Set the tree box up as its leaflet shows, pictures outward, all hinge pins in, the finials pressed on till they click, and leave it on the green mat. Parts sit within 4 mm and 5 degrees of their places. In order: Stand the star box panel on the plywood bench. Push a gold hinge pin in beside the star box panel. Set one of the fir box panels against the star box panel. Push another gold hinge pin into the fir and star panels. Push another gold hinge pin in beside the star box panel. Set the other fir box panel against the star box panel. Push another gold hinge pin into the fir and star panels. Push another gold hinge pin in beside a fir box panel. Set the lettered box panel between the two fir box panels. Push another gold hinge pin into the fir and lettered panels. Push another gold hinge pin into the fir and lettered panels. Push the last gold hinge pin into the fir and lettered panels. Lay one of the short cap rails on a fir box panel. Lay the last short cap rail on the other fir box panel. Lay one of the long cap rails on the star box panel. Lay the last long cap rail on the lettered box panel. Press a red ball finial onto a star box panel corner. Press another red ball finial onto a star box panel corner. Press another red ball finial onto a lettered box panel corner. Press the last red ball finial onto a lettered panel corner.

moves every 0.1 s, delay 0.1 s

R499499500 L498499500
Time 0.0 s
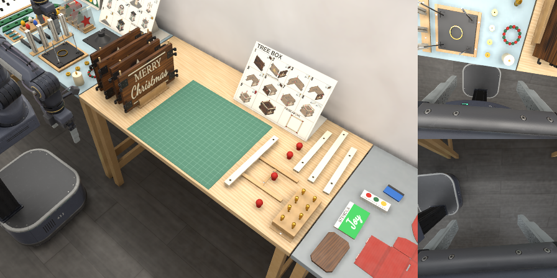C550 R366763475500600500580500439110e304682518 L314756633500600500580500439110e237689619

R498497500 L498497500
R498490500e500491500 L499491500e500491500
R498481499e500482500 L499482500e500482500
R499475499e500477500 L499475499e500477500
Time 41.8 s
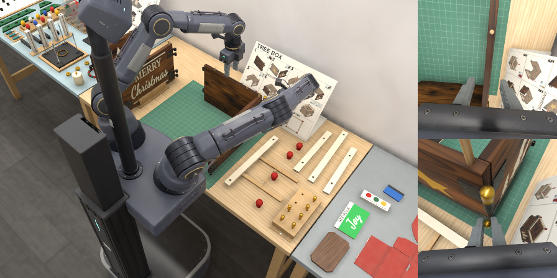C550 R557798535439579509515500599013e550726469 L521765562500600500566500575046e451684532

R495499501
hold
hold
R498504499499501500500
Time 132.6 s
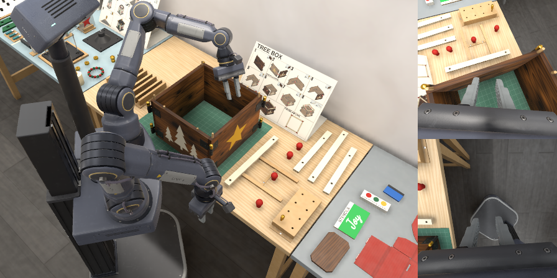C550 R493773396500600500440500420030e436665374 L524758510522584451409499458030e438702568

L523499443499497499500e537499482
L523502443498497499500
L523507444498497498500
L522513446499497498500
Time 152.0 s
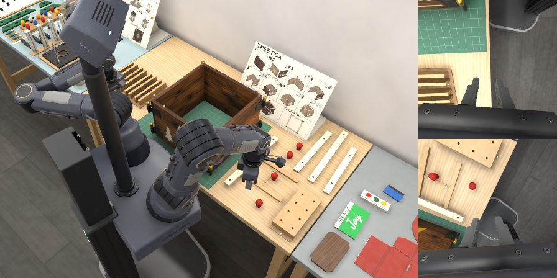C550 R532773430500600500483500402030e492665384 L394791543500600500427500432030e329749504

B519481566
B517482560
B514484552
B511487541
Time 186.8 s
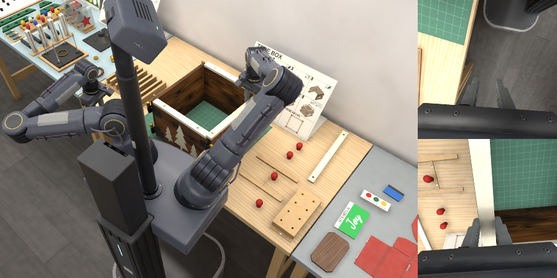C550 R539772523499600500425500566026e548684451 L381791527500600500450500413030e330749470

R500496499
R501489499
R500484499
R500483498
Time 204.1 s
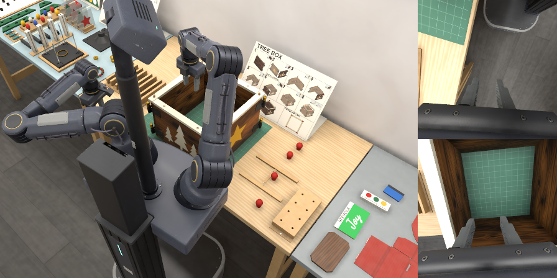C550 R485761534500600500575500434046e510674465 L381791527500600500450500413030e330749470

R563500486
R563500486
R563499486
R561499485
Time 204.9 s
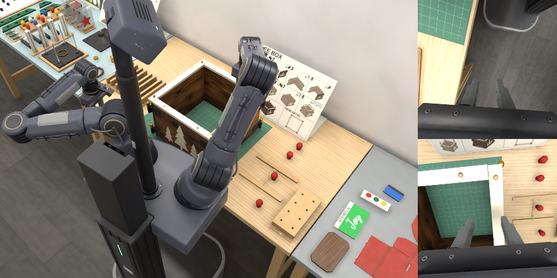C550 R538762522500600500575501434049e532673450 L381791527500600500450500413030e330749470

R559516486
R557523487
R552530488
R550537488
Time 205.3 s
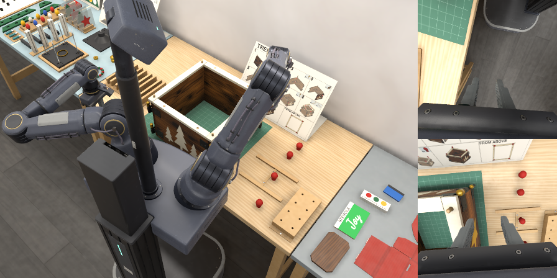C550 R562771517500600500575500434049e540678450 L381791527500600500450500413030e330749470

R547541488
R544541490
R544542490
R544542489
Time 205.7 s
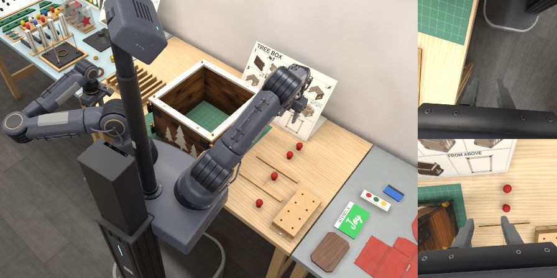C550 R579787513499600500575500434049e548685453 L381791527500600500450500413030e330749470

R540542490
R532543492
R520538495
R510530497
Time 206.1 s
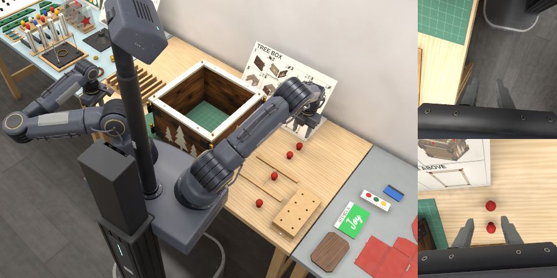C550 R596807509499600500575500434049e560702458 L382791527500600500450500413030e330749470

R503517499
R500506499
hold
hold
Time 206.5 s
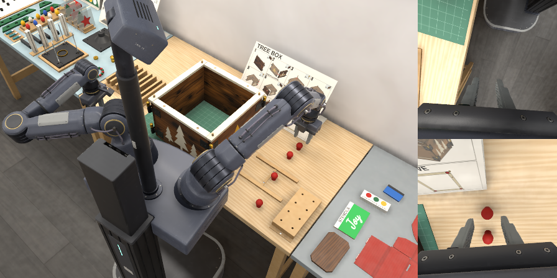C550 R596812509500600500575500434049e561705459 L381791527500600500450500413030e330749470

hold
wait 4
R499509499
R499519499
R499524499
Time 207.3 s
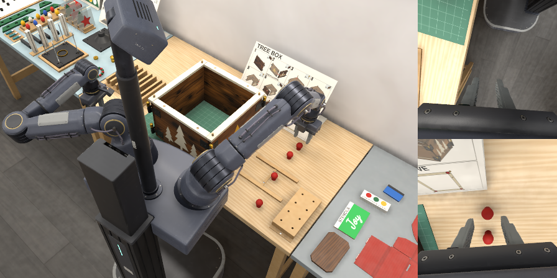C550 R596815509500600500575500434049e562707460 L381791527500600500450500413030e330749470

R499523499
R500520499
R500516499
R500510499
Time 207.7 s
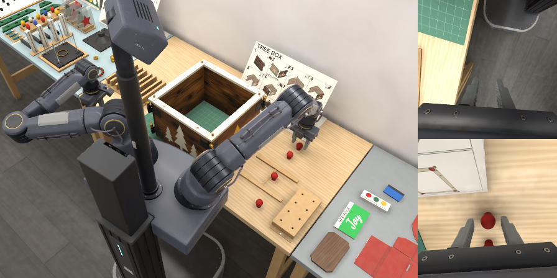C550 R596824509500600500575500434049e563713462 L381791527500600500450500413030e330749470

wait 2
R500499499500500500460
R500499499500500500460
R499499499500500500460
hold
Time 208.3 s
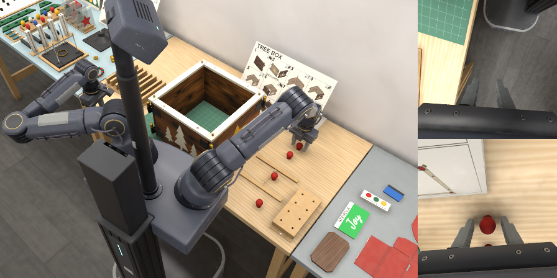C550 R596826509500600500575500434049e564713462 L381791527500600500450500413030e330749470

hold
R500500499500500500462
hold
hold
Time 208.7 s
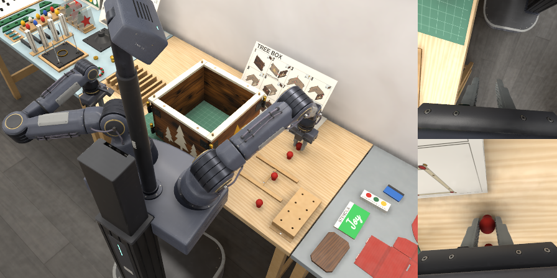C550 R596826509500600500575500434027e564713462 L381791527500600500450500413030e330749470

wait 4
R500486499
R499472498
R491460497
R480457494
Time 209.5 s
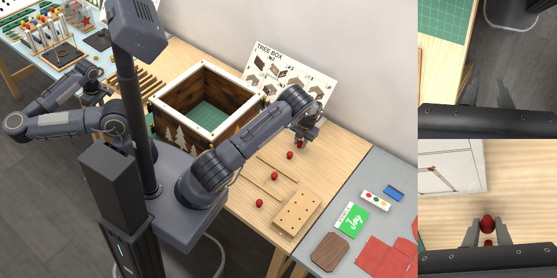C550 R596821509500600500575500434027e562709461 L382791527500600500450500413030e330749470

R466457489
R455460485e477457479
R449461484
R449462484
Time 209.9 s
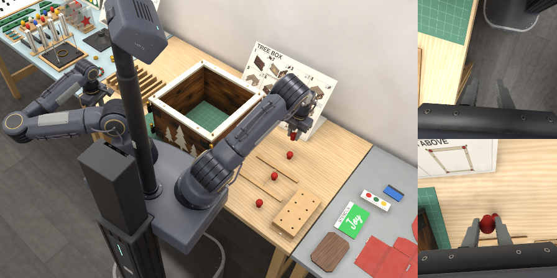C550 R583803505500600500575500434027e554692454 L381791527500600500450500413030e330749470

R449461484
R449461484
R450461484
R450461484
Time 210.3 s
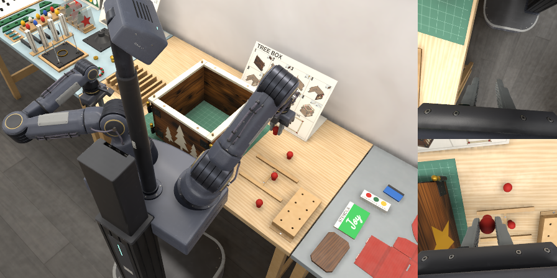C550 R561787499500600500575500434027e541676443 L381791527500600500450500413030e330749470

R450462484
R450462484
R450462485
R449462485
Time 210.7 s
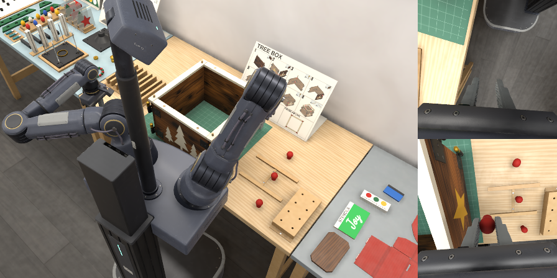C550 R540771492500600500575500434027e530667429 L381791527500600500450500413030e330749470

R447468484
R444475482
R446488483
R450498485
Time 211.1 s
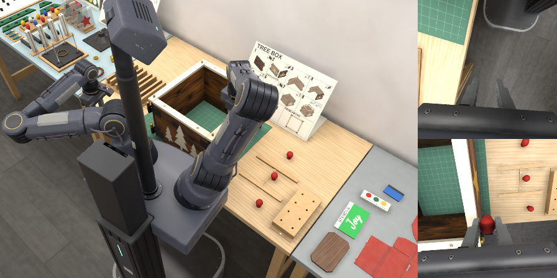C550 R517757486501600500575500434027e524664416 L381791527500600500450500413030e330749470

R467509490
R483515495
R494512498
hold
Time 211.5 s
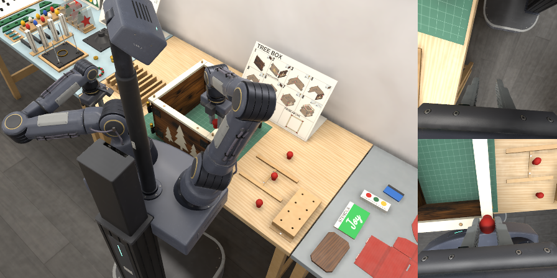C550 R502760481500600500575500434027e522664416 L381791527500600500450500413030e330749470

hold
hold
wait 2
R502500500
hold
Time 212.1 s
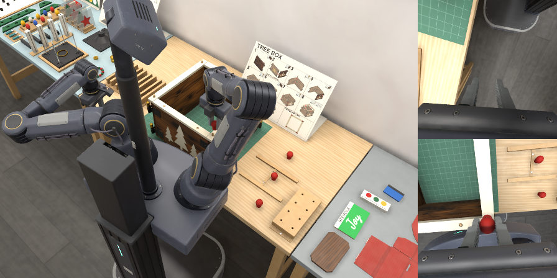C550 R502761482500600500575500434027e522664416 L381791527500600500450500413030e330749470

hold
hold
R497503495
R493507490
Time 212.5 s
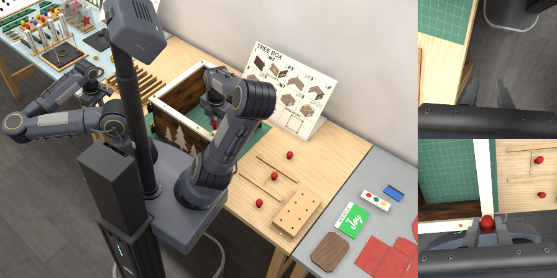C550 R501761481500600500575500434027e522664416 L381791527500600500450500413030e330749470

R494508492
R498508496
R500507499
R501507499
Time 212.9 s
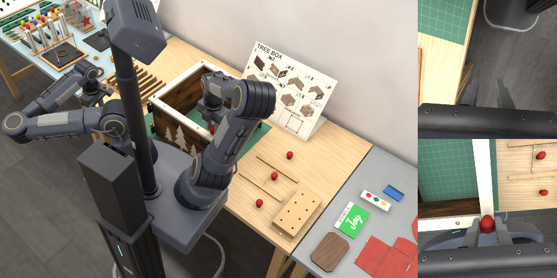C550 R500764479500600500575500434027e522664417 L381791527500600500450500413030e330749470

R501508499
R501511499
R500509500
R501509499
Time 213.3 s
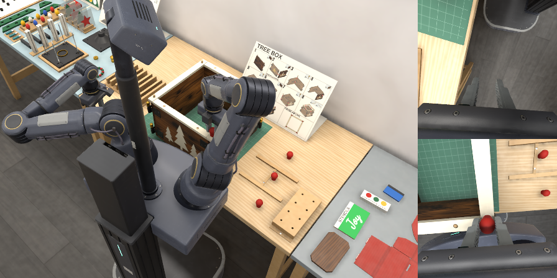C550 R500767479500600500575500434027e522664419 L381791527500600500450500413030e330749470

R501509500
hold
hold
R501504500
R501499499
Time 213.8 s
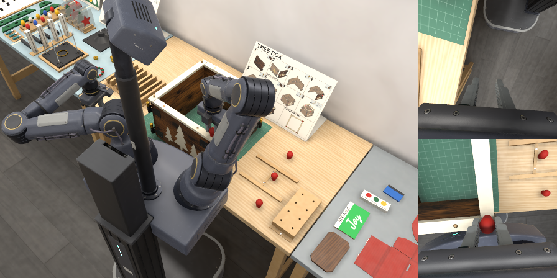C550 R499767479500600500575500434027e522664419 L381791527500600500450500413030e330749470

R501498499
hold
hold
R501498500500500500522
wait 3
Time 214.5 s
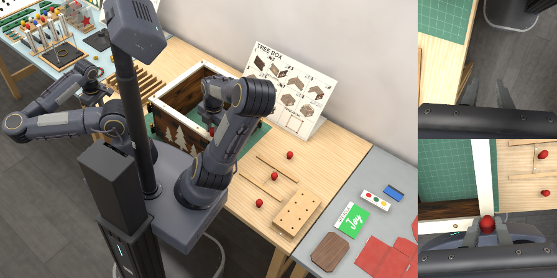C550 R500767479500600500575500434027e522664419 L381791527500600500450500413030e330749470

hold
hold
R500498499
R500487499
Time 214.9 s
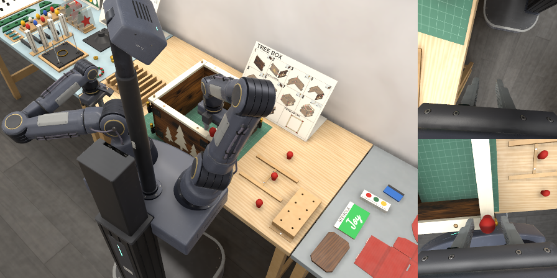C550 R500767479500600500575500434049e522664418 L381791527500600500450500413030e330749470

R502476499
R510470501
R520471503
R536485507
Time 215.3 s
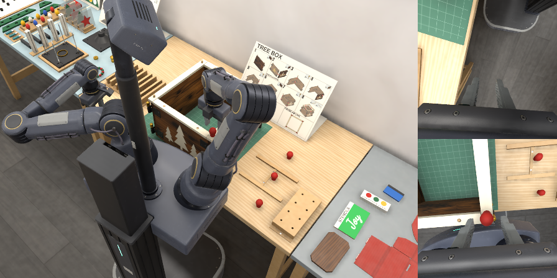C550 R501758479500600500575500434049e522664412 L381791527500600500450500413030e330749470

R551500511
R556516512
R553527511
R551533511
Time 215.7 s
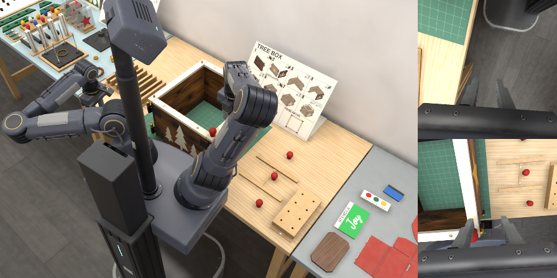C550 R520757483500600500575500434049e523665413 L381791527500600500450500413030e330749470

R550536510
R549537510
R548536510
R549536511
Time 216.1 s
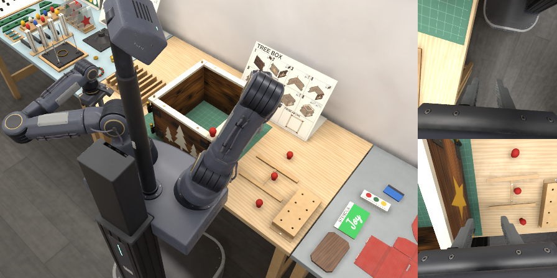C550 R543773488499600500575500434049e532668429 L381791527500600500450500413030e330749470

R548535510
R548535510
R547535510
R548536511
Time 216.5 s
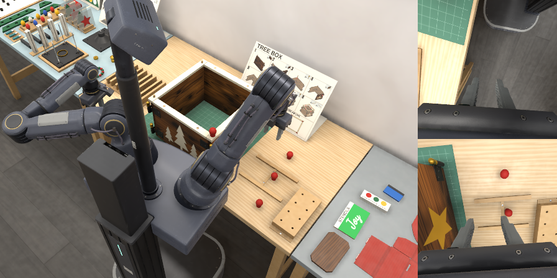C550 R564788492499600500575500434049e543677442 L381791527500600500450500413030e330749470

R547537510
R538537508
R528538506
R515532503
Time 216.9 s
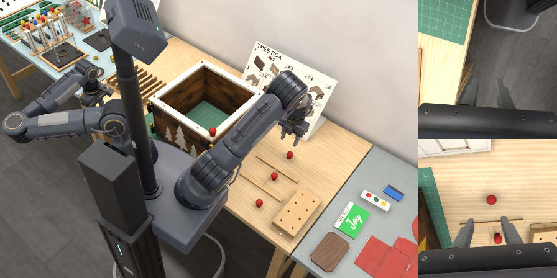C550 R580802496499600500575500434049e552687449 L381791527500600500450500413030e330749470

R505522501
R501511500
R500504500
hold
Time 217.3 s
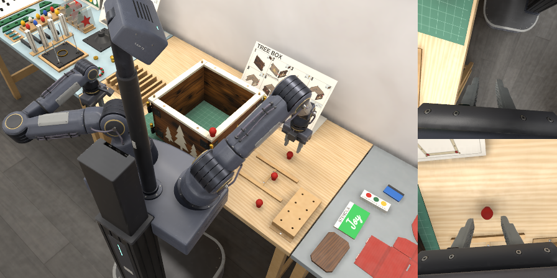C550 R584812497500600500575500434049e557694453 L381791527500600500450500413030e330749470

hold
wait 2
R499499498
hold
R499499499
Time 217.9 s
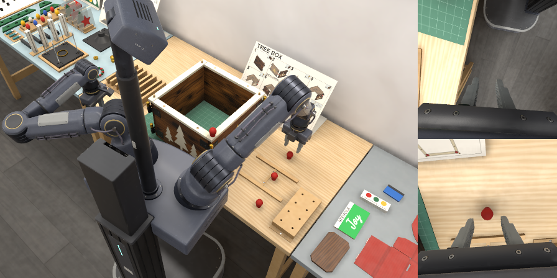C550 R584812497500600500575500434049e557694453 L381791527500600500450500413030e330749470

hold
hold
hold
R499509499
R499519499
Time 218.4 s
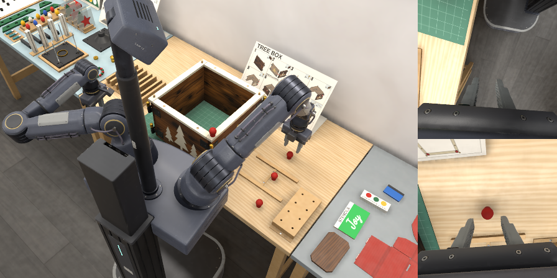C550 R584813497500600500575500434049e557695454 L381791527500600500450500413030e330749470

R500524499
R500522499
R499521498
R499518499
